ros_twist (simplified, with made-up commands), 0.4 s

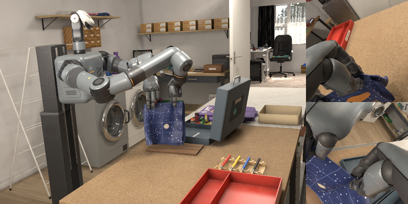R 577 -229 226, -1 -1 -100, -37 93 -1, 0, tips 17 37 123, 24 52 125, 6 49 123, -14 43 56. L 472 -270 225, 0 1 -100, -38 92 1, 0, tips 15 -36 124, 24 -51 125, 6 -52 125, -14 -43 56. Base. Camera 811 -1770 546, -21 96 -19, 98 20 -5

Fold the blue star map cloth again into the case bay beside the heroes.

right_twist: {linear: {x: -0.002, y: 0.000, z: 0.001}, angular: {x: 0.00, y: 0.00, z: 0.00}}
right_gripper: {position: 0.000}
right_thumb: {thumb_x: 0.000, thumb_y: 0.000, thumb_z: 0.000}
right_index: {index_x: 0.000, index_y: 0.000, index_z: 0.000}
right_middle: {middle_x: 0.000, middle_y: 0.000, middle_z: 0.000}
right_ring: {ring_x: 0.000, ring_y: 0.000, ring_z: 0.000}
left_twist: {linear: {x: 0.000, y: 0.001, z: 0.000}, angular: {x: 0.00, y: -0.01, z: 0.00}}
left_gripper: {position: 0.000}
left_thumb: {thumb_x: 0.000, thumb_y: 0.000, thumb_z: 0.000}
left_index: {index_x: 0.000, index_y: 0.000, index_z: 0.000}
left_middle: {middle_x: 0.000, middle_y: 0.000, middle_z: 0.000}
left_ring: {ring_x: 0.000, ring_y: 0.000, ring_z: 0.000}
cmd_vel: {linear: {x: 0.001, y: 0.000}, angular: {z: -0.002}}
